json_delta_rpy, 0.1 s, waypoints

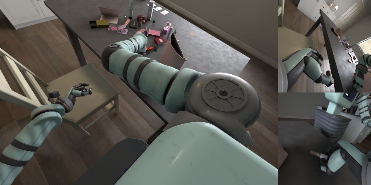R 358 -428 11, -45 -25 -86, -49 87 1, 1, tips 14 29 90, 16 47 91, 6 38 53. L 468 -142 71, -21 -97 -8, -88 15 45, 25, tips 13 -14 91, 13 -66 92, 5 -36 62. Camera 140 -54 541, 29 -44 -85, -69 -72 13

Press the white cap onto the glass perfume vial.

{"right": {"position": {"x": -1.2, "y": -1.8, "z": -15.5}, "rotation": {"roll": -0.2, "pitch": 0.0, "yaw": 0.2}, "grip": 0.00, "thumb": {"thumb_x": 3.3, "thumb_y": 19.8, "thumb_z": -12.8}, "index": {"index_x": 3.8, "index_y": -18.8, "index_z": -13.7}, "middle": {"middle_x": 0.0, "middle_y": -0.1, "middle_z": 0.5}}, "left": {"position": {"x": 0.0, "y": 0.5, "z": 0.1}, "thumb": {"thumb_x": -0.1, "thumb_y": 0.2, "thumb_z": 0.0}, "index": {"index_x": 0.0, "index_y": 0.0, "index_z": -0.1}, "middle": {"middle_x": 0.0, "middle_y": -0.6, "middle_z": -0.7}}}
